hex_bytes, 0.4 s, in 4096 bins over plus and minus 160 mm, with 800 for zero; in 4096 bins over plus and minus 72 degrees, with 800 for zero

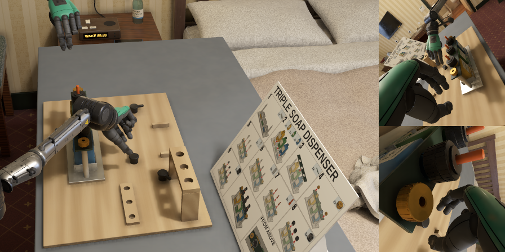R -124 825 1116, 49 87 10, -19 -1 98, 46, tips 15 16 124, 24 76 125, 6 78 125, -10 41 66, -21 39 59. L -327 701 1418, 18 96 -23, -37 28 89, 20, tips 15 -29 125, 24 -64 125, 6 -64 126, -10 -40 66, -21 -39 59. Base. Camera 902, 2 56 82, 100 -4 0

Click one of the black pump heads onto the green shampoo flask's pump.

7DB8418668EA93AA5E9A38078228008007DD8018007E0800800800800800800800800800800800800800CA6800800800800800800800800800800800800800800800800800800
